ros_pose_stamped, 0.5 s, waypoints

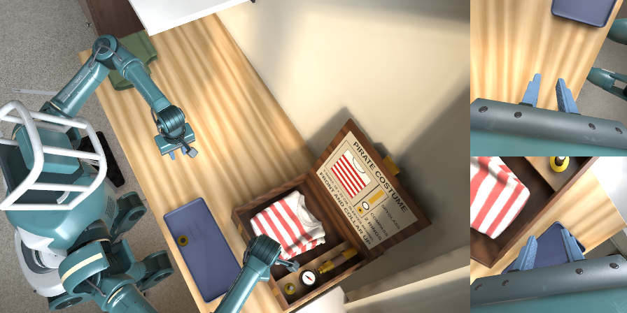R 429 -393 137, 0 0 -100, -53 -85 0, 43. L 381 28 163, 1 0 -100, -100 1 -1, 28. Base. Camera 221 -516 1284, 25 36 -90, 87 -48 5
right_pose: {position: {x: 0.4292, y: -0.3931, z: 0.1368}, orientation: {x: 0.961, y: -0.277, z: -0.002, w: 0.001}}
right_gripper: {position: 0.0433}
left_pose: {position: {x: 0.3807, y: 0.0278, z: 0.1633}, orientation: {x: -0.705, y: 0.709, z: -0.004, w: 0.001}}
left_gripper: {position: 0.0278}
base: {forward: 0.0000, left: 0.0000, turn_left: 0.000}

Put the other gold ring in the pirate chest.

right_pose: {position: {x: 0.3587, y: -0.3002, z: 0.1175}, orientation: {x: 0.987, y: -0.159, z: -0.003, w: 0.000}}
left_pose: {position: {x: 0.3808, y: 0.0278, z: 0.1632}, orientation: {x: -0.705, y: 0.709, z: -0.005, w: 0.002}}
